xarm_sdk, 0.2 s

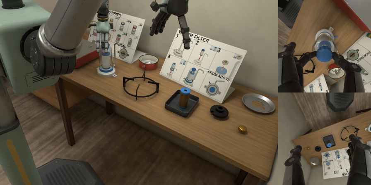R 457 -340 1231, 0 0 -100, 0 100 0, 126, tips 0 -75 145, 23 74 147, 0 74 147, -23 74 147. L 520 214 970, 1 -1 -100, 68 74 0, 35, tips 0 27 144, 23 -82 143, 0 -26 146, -23 -85 142. Base. Camera -116 -848 1550, 52 60 -60, 77 -63 4
right.set_servo_cartesian([457.0, -340.1, 1230.7, 180.0, -0.1, -180.0])
right.set_gripper_position(850)
right.move_thumb(0.0, -75.3, 145.1)
right.move_index(23.0, 73.6, 146.7)
right.move_middle(0.0, 73.6, 146.7)
right.move_ring(-23.0, 73.6, 146.7)
left.set_servo_cartesian([520.4, 214.3, 969.9, 179.9, 0.6, 137.4])
left.set_gripper_position(237)
left.move_thumb(0.0, 26.8, 144.0)
left.move_index(23.0, -82.3, 143.0)
left.move_middle(0.0, -26.1, 145.7)
left.move_ring(-23.0, -85.3, 142.2)
base.move(0.0, 0.0, 0.0)

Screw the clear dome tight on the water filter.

right.set_servo_cartesian([456.7, -340.3, 1230.7, 179.9, 0.0, -180.0])
left.set_servo_cartesian([518.8, 214.2, 971.1, 179.6, 0.0, 108.9])
left.set_gripper_position(137)
left.move_thumb(0.0, -6.9, 128.2)
left.move_index(23.0, -78.3, 144.9)
left.move_middle(0.0, 24.4, 116.0)
left.move_ring(-23.0, -84.8, 142.6)
base.move(0.0, -0.1, 0.0)
